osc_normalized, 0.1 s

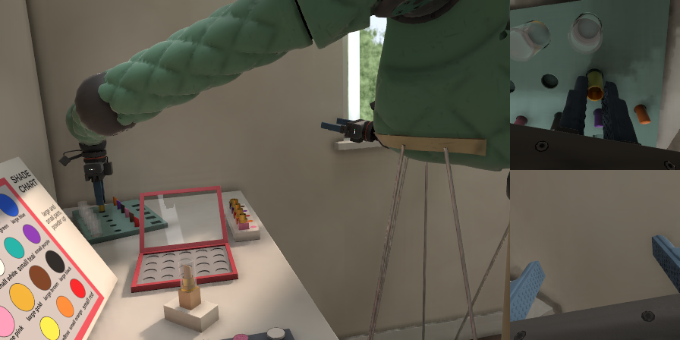R 510 -449 1004, 99 -2 17, -2 -100 1, 110. L 993 168 831, -1 0 -100, 72 -70 -1, 16. Base. Camera -110 883 1155, 57 -79 -20, -82 -58 -5

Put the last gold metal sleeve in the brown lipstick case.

[0.000, 0.000, 0.000, 0.000, 0.000, 0.000, -1.00, 0.000, 0.000, 0.031, -0.008, -0.007, 0.000, 0.82, 0.000, 0.000, 0.000]
